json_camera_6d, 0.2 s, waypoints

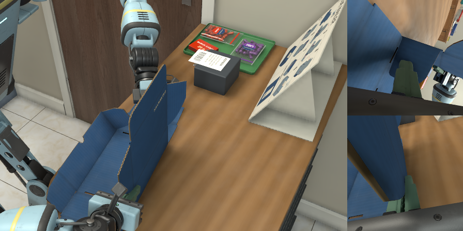R -95 178 1069, 33 -33 88, 93 25 -26, 3. L -60 33 1263, 12 95 -27, 7 -28 -96, 0. Base. Camera 923, 0 -73 -68
{"right": {"position": [-0.095, 0.178, 1.069], "rotation": [0.132, -0.912, -0.388, 0.933, 0.246, -0.261], "gripper": 0.003}, "left": {"position": [-0.060, 0.033, 1.263], "rotation": [0.990, -0.093, 0.105, 0.074, -0.284, -0.956], "gripper": 0.000}, "base": [0.000, 0.000, 0.000]}

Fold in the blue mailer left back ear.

{"right": {"position": [-0.094, 0.182, 1.072], "rotation": [0.131, -0.914, -0.385, 0.928, 0.250, -0.277], "gripper": 0.000}, "left": {"position": [-0.059, 0.065, 1.229], "rotation": [0.968, -0.094, 0.234, 0.197, -0.299, -0.934], "gripper": 0.000}, "base": [0.000, 0.000, 0.000]}
